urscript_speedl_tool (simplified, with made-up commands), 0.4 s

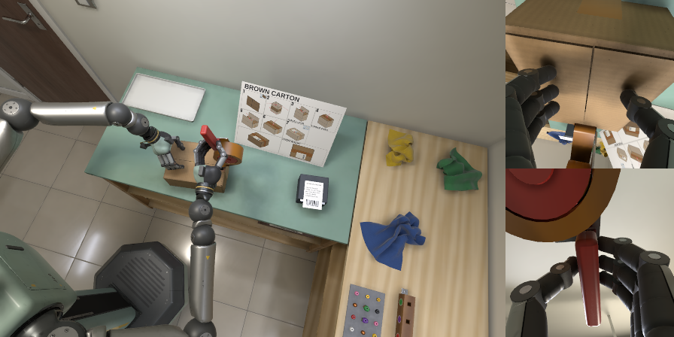R -139 908 422, 12 0 99, -97 20 11, 16, tips 0 -18 144, 23 15 146, 0 15 146, -23 15 146. L -303 1097 455, 42 90 -15, 13 11 99, 70, tips 0 44 145, 23 -44 147, 0 -43 147, -23 -43 147. Base. Camera 1224, 0 94 35, 100 0 0

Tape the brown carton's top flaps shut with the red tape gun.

right: speedl(in_tool([-0.013, 0.051, 0.002, 0.00, 0.02, 0.06]), a=5)
right: rq_move(253)
right: set_thumb([0.000, 0.000, 0.000])
right: set_index([0.000, 0.000, 0.000])
right: set_middle([0.000, 0.000, 0.000])
right: set_ring([0.000, 0.000, 0.000])
left: speedl(in_tool([0.013, -0.002, 0.014, 0.02, 0.02, -0.01]), a=5)
left: rq_move(106)
left: set_thumb([0.000, 0.007, 0.000])
left: set_index([0.000, -0.007, 0.001])
left: set_middle([0.000, -0.007, 0.000])
left: set_ring([0.000, -0.005, 0.000])
set_base([0.000, 0.000, 0.000])
